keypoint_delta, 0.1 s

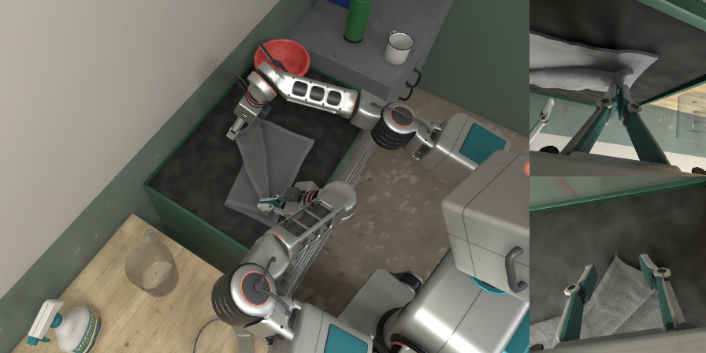R -75 1069 764, -32 93 16, 48 1 88, 70. L 6 1075 499, -65 70 30, -42 1 -91, 3. Camera 1126, 0 88 48, 100 0 0

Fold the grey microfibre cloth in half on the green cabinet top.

R499500500499501495500500504 L500500499503501504499501495
